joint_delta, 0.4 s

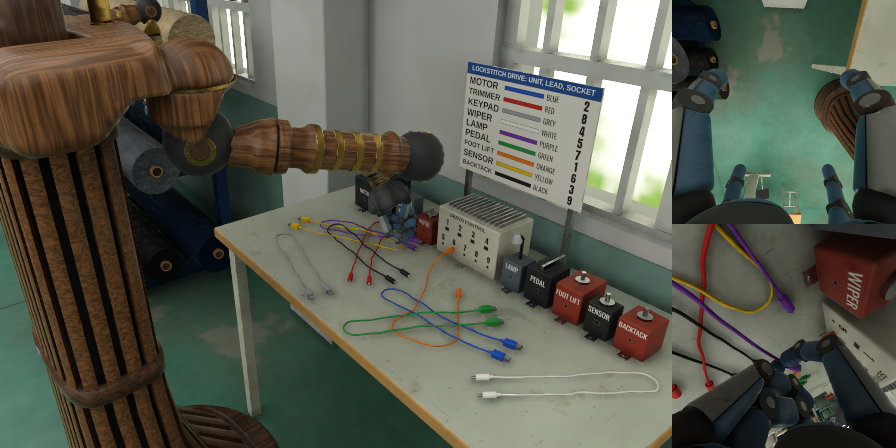R joints 26 80 -106 92 61 -100 149, 712 -182 863, 13 -51 -85, 16 -84 52, 0, tips 0 33 125, 9 -2 163, 0 -30 67, -9 -3 163. L joints 107 95 -76 115 101 -100 142, 400 650 1161, 0 -1 -100, 67 -74 1, 195, tips 0 110 179, 110 0 179, 0 -110 179, -110 0 179. Torso joints 337. Base. Camera -351 -1149 1640, 57 69 -45, 77 -64 -2

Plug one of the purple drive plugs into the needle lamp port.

R666552444680392635353500t500502497i487501489m501520469r514500489 L499499497499497501499500 T502 B500500500
